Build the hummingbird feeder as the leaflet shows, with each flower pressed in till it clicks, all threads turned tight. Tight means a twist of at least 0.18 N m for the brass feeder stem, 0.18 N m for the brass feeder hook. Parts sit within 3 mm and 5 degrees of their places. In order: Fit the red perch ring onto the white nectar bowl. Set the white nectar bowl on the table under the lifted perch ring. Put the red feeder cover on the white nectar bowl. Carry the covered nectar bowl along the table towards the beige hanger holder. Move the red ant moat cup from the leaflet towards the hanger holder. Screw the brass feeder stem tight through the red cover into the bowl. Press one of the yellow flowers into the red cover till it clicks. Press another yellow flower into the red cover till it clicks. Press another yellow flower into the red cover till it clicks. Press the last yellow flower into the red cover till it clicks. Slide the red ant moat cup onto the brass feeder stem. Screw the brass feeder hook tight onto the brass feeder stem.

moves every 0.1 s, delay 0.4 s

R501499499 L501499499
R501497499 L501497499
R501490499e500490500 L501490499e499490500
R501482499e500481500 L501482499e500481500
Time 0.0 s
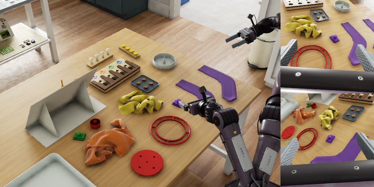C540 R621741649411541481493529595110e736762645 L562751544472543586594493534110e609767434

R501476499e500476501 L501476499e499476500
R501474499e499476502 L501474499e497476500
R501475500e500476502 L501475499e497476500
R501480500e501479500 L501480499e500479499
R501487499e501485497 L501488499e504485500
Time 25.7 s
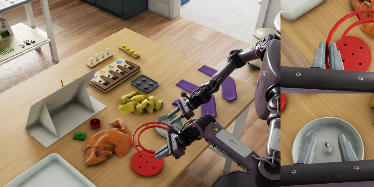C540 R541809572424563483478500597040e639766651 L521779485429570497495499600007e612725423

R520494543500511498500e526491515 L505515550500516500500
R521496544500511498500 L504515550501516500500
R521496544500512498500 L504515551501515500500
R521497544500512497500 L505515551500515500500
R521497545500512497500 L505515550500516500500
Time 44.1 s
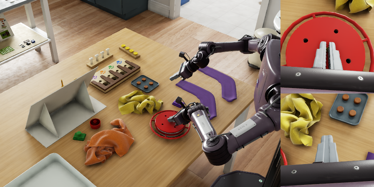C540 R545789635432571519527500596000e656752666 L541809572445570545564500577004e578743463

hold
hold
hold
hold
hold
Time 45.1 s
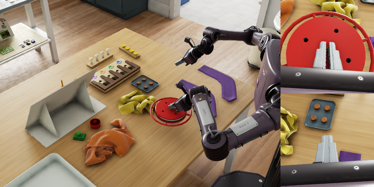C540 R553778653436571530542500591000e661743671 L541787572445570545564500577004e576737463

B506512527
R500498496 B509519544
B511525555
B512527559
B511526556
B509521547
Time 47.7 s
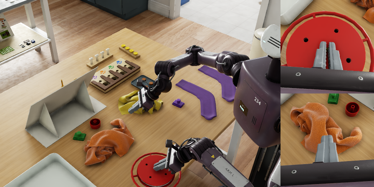C540 R490778551430571493490500600000e573743621 L520787475430570511516500599004e605737399

R467515516500497498540 L501499499
R459519520501496497540
R458519521501497497540
R459518520500497498540
R460518520500497498540
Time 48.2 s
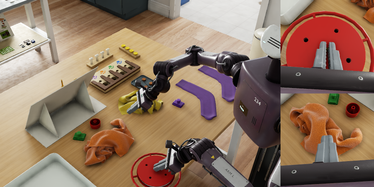C540 R486779552430571493490500599000e573743621 L520787475430570511516500599004e605737399

R460518520500497498540
R459518520500497498500
R459518520501496498500
R461519519501497498500
R471522515500498498500
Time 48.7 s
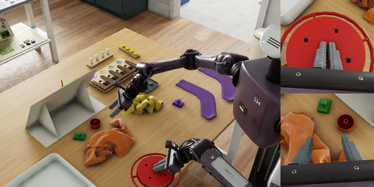C540 R463790563435575489483500599059e569746616 L519787475430570511516500599004e605737398

R483523509
R494514504501499500500
R500503500
hold
hold
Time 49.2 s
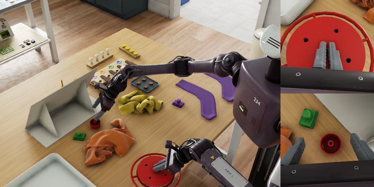C540 R441802573440579486478500597085e557748603 L519787475430570511516500599004e605737398

hold
R502511498
R503522497499501501500
R503528498
R502526499
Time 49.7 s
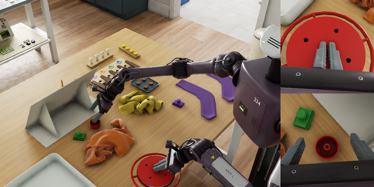C540 R439806574440579486477500597085e555749601 L519787475430570511516500599004e605737398

R502521499
R502514499
R503506499
hold
R502498500
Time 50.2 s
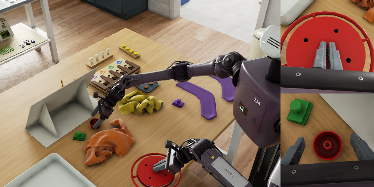C540 R440818574440578486478501597085e556752598 L519787475430570511516500599004e605737398

R501498500500500500460
R501498499500500500460
R502498499500500500460
hold
hold
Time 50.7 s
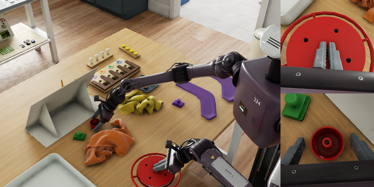C540 R440822573440578486478500597085e556753597 L519787475430570511516500599004e605737398

R502498500500500500460
R502499500501500500460
R501499500501500500490
R502499499500500500490
R502499499500500500490
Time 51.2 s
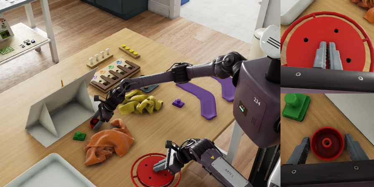C540 R440822573440578486478501597058e556753597 L519787475430570511516500599004e605737398

hold
hold
hold
hold
hold
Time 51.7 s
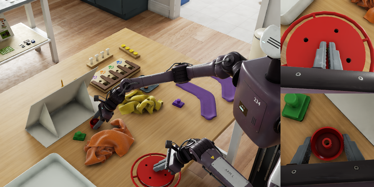C540 R440822573440579486478500597056e556753597 L519787475430570511516500599004e605737398

R502491500 L502479500
R502481500 L502462500
R503466500 L501471499
R508458500499501500500e504494511 L502490500
R521463501500504500500
R535474502500507500500 L502498499
R545482503500509500500
R550486504500509500500
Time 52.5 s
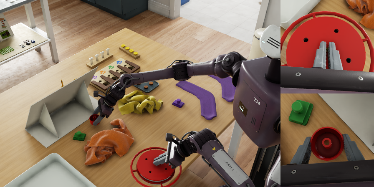C540 R440812574440579486478500598056e556751600 L519777475430570511516500599004e602734399

R551487504500510500500
R550487505499510500500
R550488505499510499500
R550488504500510499500e517470519
R546489504500509500500e513464515
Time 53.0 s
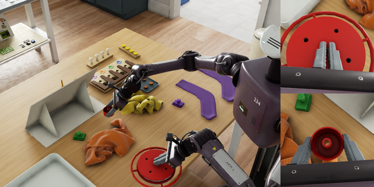C540 R462800576438578495492500600055e569747616 L520777475430570511516500599004e602734399

R540490504500508500500e506454512
R533492503500507499500
R519495502
hold
hold
